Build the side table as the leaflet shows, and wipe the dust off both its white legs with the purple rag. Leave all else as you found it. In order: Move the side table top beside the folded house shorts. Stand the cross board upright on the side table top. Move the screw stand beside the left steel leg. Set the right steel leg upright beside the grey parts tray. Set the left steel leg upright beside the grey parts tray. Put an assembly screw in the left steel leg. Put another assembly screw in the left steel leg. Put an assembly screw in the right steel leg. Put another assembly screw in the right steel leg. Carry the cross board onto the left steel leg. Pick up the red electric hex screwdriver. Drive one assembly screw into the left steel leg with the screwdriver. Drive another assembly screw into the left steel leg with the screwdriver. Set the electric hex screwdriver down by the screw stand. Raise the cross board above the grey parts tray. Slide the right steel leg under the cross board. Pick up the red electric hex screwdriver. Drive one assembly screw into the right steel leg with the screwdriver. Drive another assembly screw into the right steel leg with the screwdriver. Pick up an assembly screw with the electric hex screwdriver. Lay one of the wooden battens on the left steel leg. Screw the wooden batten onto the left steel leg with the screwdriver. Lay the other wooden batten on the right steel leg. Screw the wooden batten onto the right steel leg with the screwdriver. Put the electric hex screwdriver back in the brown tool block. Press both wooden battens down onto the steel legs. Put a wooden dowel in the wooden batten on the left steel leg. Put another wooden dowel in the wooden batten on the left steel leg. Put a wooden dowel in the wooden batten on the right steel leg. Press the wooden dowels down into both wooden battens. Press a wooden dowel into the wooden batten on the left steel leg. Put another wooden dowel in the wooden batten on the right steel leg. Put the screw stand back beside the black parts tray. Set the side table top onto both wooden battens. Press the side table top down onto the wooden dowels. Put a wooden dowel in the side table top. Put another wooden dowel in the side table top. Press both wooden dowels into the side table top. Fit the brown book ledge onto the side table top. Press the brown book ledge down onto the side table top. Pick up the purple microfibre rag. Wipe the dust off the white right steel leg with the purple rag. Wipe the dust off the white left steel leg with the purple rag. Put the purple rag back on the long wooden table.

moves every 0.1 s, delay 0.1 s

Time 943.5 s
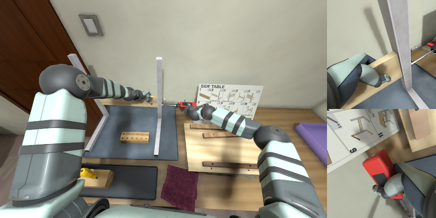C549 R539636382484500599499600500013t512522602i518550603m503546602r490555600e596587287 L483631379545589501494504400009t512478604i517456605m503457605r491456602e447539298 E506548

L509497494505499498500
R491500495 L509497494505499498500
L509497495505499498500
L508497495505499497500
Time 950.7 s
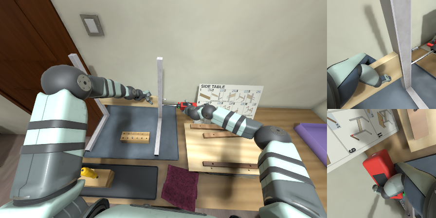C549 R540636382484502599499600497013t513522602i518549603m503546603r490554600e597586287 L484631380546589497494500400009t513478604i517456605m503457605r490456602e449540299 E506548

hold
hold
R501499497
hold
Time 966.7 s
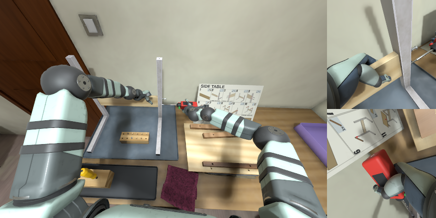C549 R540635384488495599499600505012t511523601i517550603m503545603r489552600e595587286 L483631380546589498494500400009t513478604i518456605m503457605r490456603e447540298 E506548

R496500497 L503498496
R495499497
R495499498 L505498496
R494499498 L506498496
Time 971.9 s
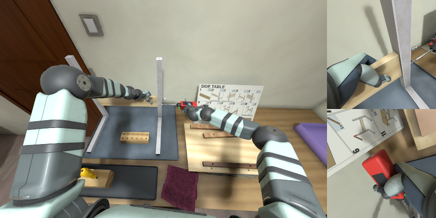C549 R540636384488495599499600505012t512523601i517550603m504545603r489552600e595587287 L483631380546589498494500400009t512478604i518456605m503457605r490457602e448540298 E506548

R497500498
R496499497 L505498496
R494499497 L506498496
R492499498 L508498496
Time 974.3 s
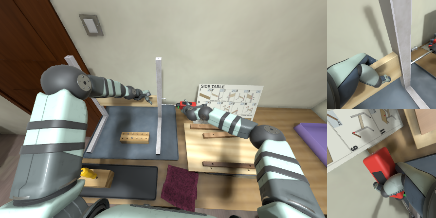C549 R538636385488496599500600504008t515528601i518552603m504545602r490552599e593588288 L483631380545589498495500400009t511479604i517457605m503457604r490457602e448540298 E506548

R491498496
hold
Rm500493496r500496500
R490498497 Lt510451468m502522483
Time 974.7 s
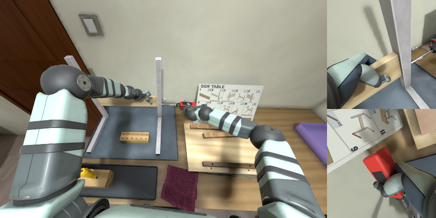C549 R539636385488496599500600504007t516528600i518551602m504545602r490553601e593588288 L482631380545589498495500400009t511479604i517457605m503457604r490457602e447540298 E506548

hold
Rr501495499 Lt509451467i498526482m501516491
hold
hold
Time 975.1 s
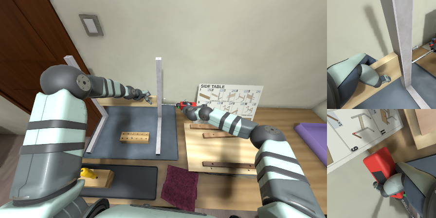C549 R539636385488496599500600504007t516528600i518551602m504545601r490553601e594587288 L482631380545589498496500400009t511479604i517457605m504457605r490457602e447540298 E506548

hold
hold
hold
hold
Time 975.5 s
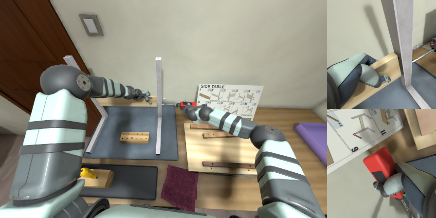C549 R539636385488495599500600505007t517528600i518551602m504545601r490553601e594587288 L482631380545589498496500400009t510479604i517457604m504457605r489457602e447540298 E506548

hold
hold
hold
R495499497 L513499495
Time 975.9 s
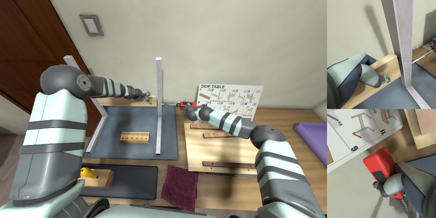C549 R539636385488495599500600505007t517528600i518551602m504544601r490553601e594588288 L482631381545589498496500400009t510479604i517457604m504457605r489457602e448540298 E506548

R501499497 L512499495
R506499497 L510499495
R509499497 L507499496
R510499497t503534480r500494498 L504499496
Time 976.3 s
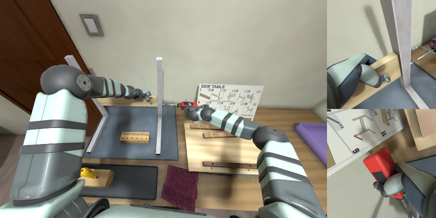C549 R541636385488495599498600505007t515528600i518551602m504545601r490553601e596587287 L483631380546589497495500400009t511479604i517457604m504457605r490457602e448540298 E506548

R510499497
R508499497
R506499497
hold
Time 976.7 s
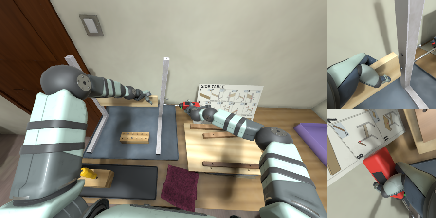C549 R544636384488495599499600505007t515528600i518551602m504545601r490553601e597587286 L483631380546589497495500400009t511479604i517457604m504457605r490457602e448540298 E506548

hold
hold
hold
hold
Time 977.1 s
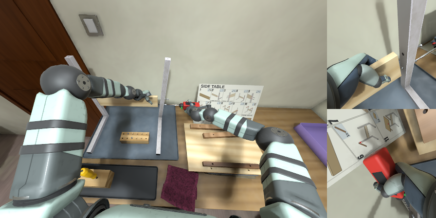C549 R544636384489495599499600505007t515528600i518551602m504545601r490553601e598587286 L483631380546589497495500400009t511478604i517457604m504457605r490457602e448540298 E506548

Lt508451468i498526483m501517490
hold
hold
Rt505534480r500495499
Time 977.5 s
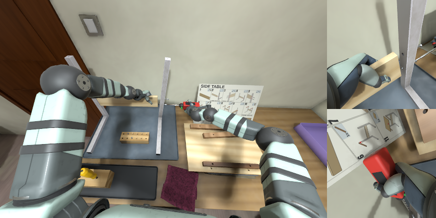C549 R544636384489495599499600505007t515528600i518551602m504545601r490553601e597587286 L483631380546589497495500400009t511478604i517457605m503457605r490457602e447540298 E506548

R500500497
hold
R499499498
R498499498
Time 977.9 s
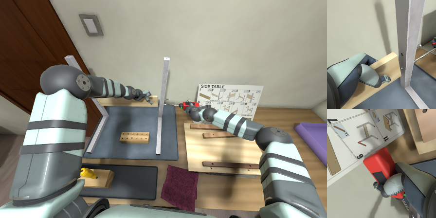C549 R543636384488495599499600505007t516528600i518551602m504545601r489553601e597587286 L483631380546589497495500400009t511478604i517457605m503457605r490457602e447540298 E506548

R498499498
R498499497
R498499497
R498499498
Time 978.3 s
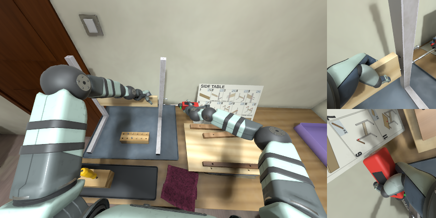C549 R542636384488495599499600505007t516528600i518551602m504545601r489553601e596587286 L483631380546589497495500400009t511478604i517457605m503457605r490457602e447540298 E506548

R499499498
R499499497
hold
hold
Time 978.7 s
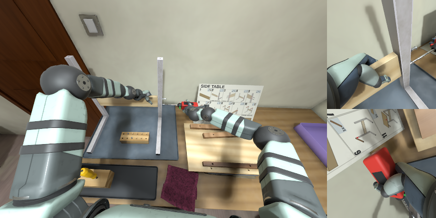C549 R541635384489495599499600505007t516528600i518551602m504545601r489553601e596587287 L483631380546589497495500400009t511478604i517457605m503457605r490457602e447540298 E506548

hold
hold
hold
hold
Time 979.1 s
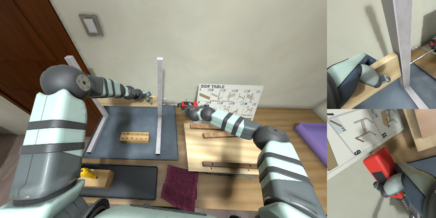C549 R541635384488495599499600505007t516528600i518551602m504545601r489553601e595587287 L483631380546589497495500400009t511478604i517457605m503457605r490457602e447540298 E506548

Rt505534480r501494498
hold
hold
hold
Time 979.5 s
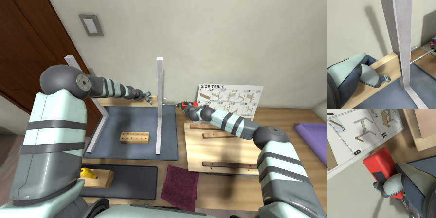C549 R541635384488495599499600505007t516528600i518551602m504545601r490553601e595587287 L483631380546589497495500400009t511478604i517457605m503457605r490457602e447540298 E506548

hold
hold
hold
Lt507451469m502518489
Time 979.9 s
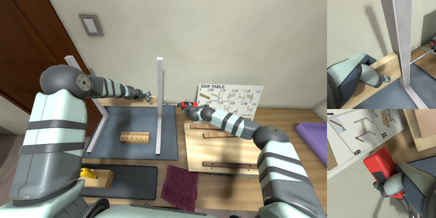C549 R541635384488495599499600505007t516528600i518551602m504545601r490553601e595587287 L483631380546589497495500400009t511478604i517457605m503457605r490457602e447540298 E506548

R501499498
R500499498
hold
R499499498
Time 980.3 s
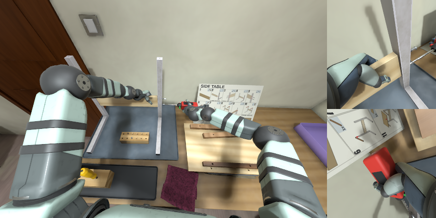C549 R541635384488495599499600505007t516528600i518551602m504545601r490553601e595587287 L483631380546589497495500400009t510478604i517457605m503457605r490457602e447540298 E506548

R498499498
hold
R498500497
hold
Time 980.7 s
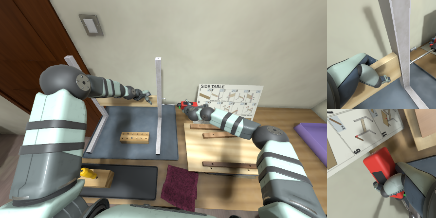C549 R540635385488495599499600505007t517528600i518551602m504545601r490553601e595587287 L483631380546589497495500400009t510478604i517457605m503457605r490457602e447540298 E506548

hold
hold
hold
hold
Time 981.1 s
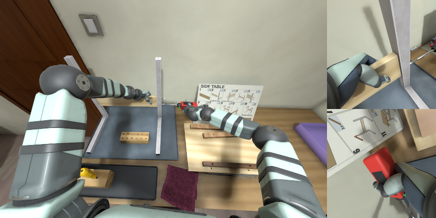C549 R540636384488495599499600505007t517528600i518551602m504545601r490552601e595587287 L482631380546589497495500400009t510478604i517457605m503457605r490457602e447540298 E506548

hold
hold
R499499498
hold
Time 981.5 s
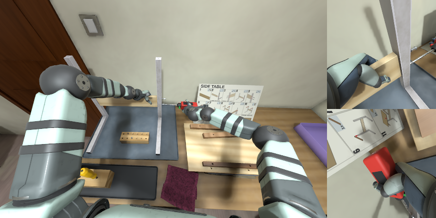C549 R540636384488495599499600505007t517528600i518551602m504545601r490553601e595587287 L482631380546589497495500400009t510479604i517457605m503457605r490457602e447540298 E506548

hold
hold
hold
hold
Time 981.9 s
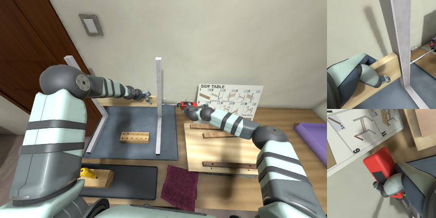C549 R540636385488495599499600505007t517528600i518551602m504545601r490552601e595587287 L482631380546589497495500400009t510478604i517457605m503457605r490457602e447540298 E506548

hold
hold
hold
hold
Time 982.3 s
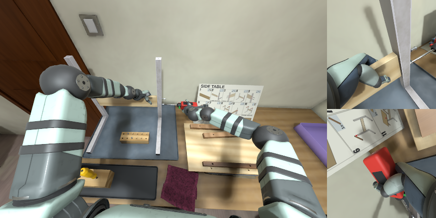C549 R540635385488495599499600505007t517528600i518551602m504545601r490552601e595587287 L482631380546589497495500400009t510478604i517457605m503457605r490457602e447540298 E506548

hold
hold
hold
hold
